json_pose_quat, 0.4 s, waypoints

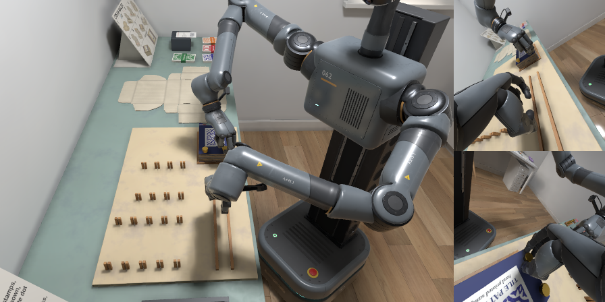R 371 -239 74, 0 0 -100, 4 100 0, 18, tips 16 30 123, 25 64 125, 6 65 124, -13 41 58. L 536 -36 79, -2 0 -100, 36 93 -1, 12, tips 17 -26 107, 26 -67 109, 6 -44 74, -13 -40 67. Base. Camera 924 459 814, -48 -59 -65, -80 60 3
{"right": {"position": [0.371, -0.239, 0.074], "rotation": [0.000, 0.020, 1.000, 0.000], "gripper": 0.018, "thumb": [0.016, 0.030, 0.123], "index": [0.025, 0.064, 0.125], "middle": [0.006, 0.065, 0.124], "ring": [-0.013, 0.041, 0.058]}, "left": {"position": [0.536, -0.036, 0.079], "rotation": [0.010, -0.183, -0.983, 0.003], "gripper": 0.012, "thumb": [0.017, -0.026, 0.107], "index": [0.026, -0.067, 0.109], "middle": [0.006, -0.044, 0.074], "ring": [-0.013, -0.040, 0.067]}, "base": [0.000, 0.000, 0.000]}

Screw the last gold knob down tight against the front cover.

{"right": {"position": [0.373, -0.238, 0.074], "rotation": [-0.004, -0.408, 0.913, 0.002], "gripper": 0.023, "thumb": [0.016, 0.028, 0.123], "index": [0.025, 0.068, 0.125], "middle": [0.006, 0.067, 0.124], "ring": [-0.013, 0.040, 0.063]}, "left": {"position": [0.537, -0.037, 0.079], "index": [0.025, -0.067, 0.109], "middle": [0.006, -0.044, 0.075], "ring": [-0.013, -0.040, 0.066]}}
